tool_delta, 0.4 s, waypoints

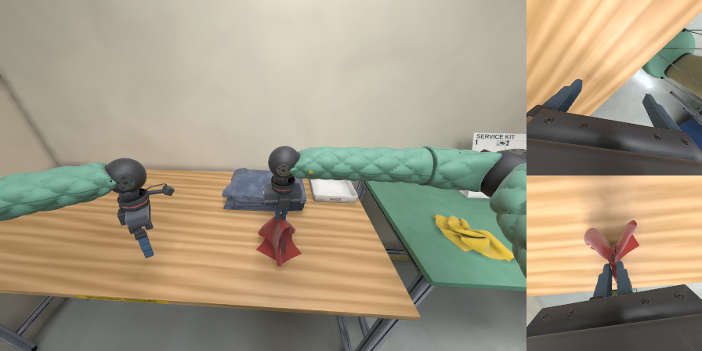R 59 476 478, 0 100 3, 100 0 6, 10. L -336 478 390, 0 100 -9, 45 -8 -89, 108. Base. Head 3 33. Camera 1456, 0 55 84, 100 0 0

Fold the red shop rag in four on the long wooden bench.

R546506518499510503497 L500500499 B500500500
